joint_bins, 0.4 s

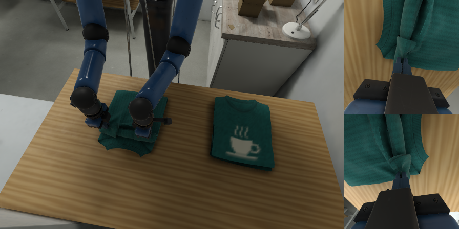R joints -15 23 73 1 -99 -74, 543 -84 73, -7 0 -100, 100 0 -7, 4. L joints -12 22 74 1 -100 -77, 546 110 74, -6 0 -100, -100 0 6, 6. Torso joints 737. Base. Camera 844 250 787, -50 -7 -86, -19 98 3

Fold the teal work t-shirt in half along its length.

130 144 85 132 140 125 1 130 143 87 132 140 126 18 128 128 128 128
